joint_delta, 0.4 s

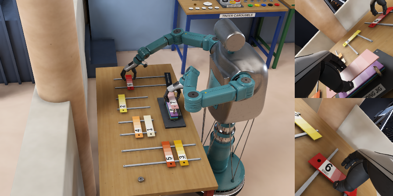R joints 88 52 -97 76 66 -43 36, 633 -364 42, 0 0 -100, 100 0 0, 51, tips 15 14 124, 21 79 125, 4 80 126. L joints 92 15 -93 125 49 -102 107, 400 4 116, 0 1 -100, -100 -1 0, 40, tips 15 -19 124, 21 -73 125, 4 -74 125. Torso joints 298. Base. Camera 822 1532 1333, -13 -78 -61, -99 15 2

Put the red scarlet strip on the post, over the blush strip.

R500500500500500500500501t500500500i500500500m500500500 L484500482493475510504485t501482496i500513497m500506498
